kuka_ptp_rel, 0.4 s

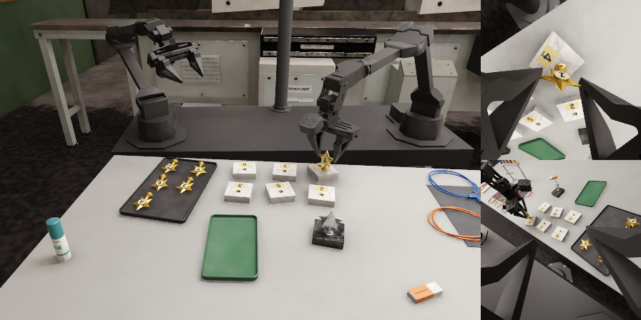R joints 35 -57 139 8 43 176, 248 -312 255, 62 56 -55, 63 -77 -8, 66. L joints 54 34 67 -1 79 7, 366 59 66, 1 0 -100, 73 68 1, 49. Camera 1206 -180 526, -87 0 -49, 1 100 0

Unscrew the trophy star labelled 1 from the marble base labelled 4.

L: PTP_REL {A1 -0.02, A2 0.07, A3 0.01, A4 -0.05, A5 0.14, A6 44.31}
L: GRIP(38.7)
